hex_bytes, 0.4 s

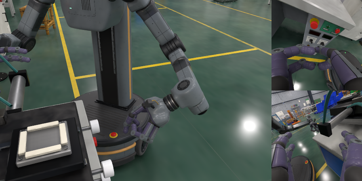R -465 375 773, 94 20 -27, -32 29 -90, 151, tips 22 -87 176, 22 87 176, -22 87 176, -22 -87 176. L -38 574 666, -81 58 -8, -33 -34 88, 0, tips 0 0 176, 22 -13 130, -22 -13 130, -22 14 130. Camera 1170, -1 52 86, 100 1 0

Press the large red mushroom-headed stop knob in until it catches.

8008007FF8008008000008008008008008008008008008008008008007F08097F3800800800FFF80C84180C8007FB8358007F2834800808838
